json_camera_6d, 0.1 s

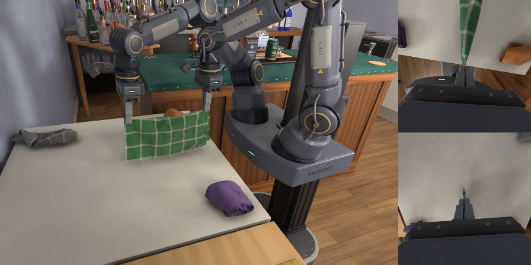R -215 -41 777, -11 88 46, -42 -46 78, 2. L 22 -86 881, -6 87 48, -42 -46 78, 2. Base. Camera 1301, 4 -87 -49
{"right": {"position": [-0.215, -0.041, 0.777], "rotation": [-0.898, 0.106, -0.426, -0.425, -0.457, 0.781], "gripper": 0.002}, "left": {"position": [0.022, -0.086, 0.881], "rotation": [-0.903, 0.155, -0.400, -0.424, -0.461, 0.779], "gripper": 0.002}, "base": [0.000, 0.000, 0.000]}

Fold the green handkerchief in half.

{"right": {"position": [-0.221, -0.061, 0.796], "rotation": [-0.904, 0.119, -0.411, -0.417, -0.465, 0.781], "gripper": 0.000}, "left": {"position": [0.017, -0.105, 0.897], "rotation": [-0.908, 0.159, -0.388, -0.416, -0.462, 0.783], "gripper": 0.000}, "base": [0.000, 0.000, 0.000]}
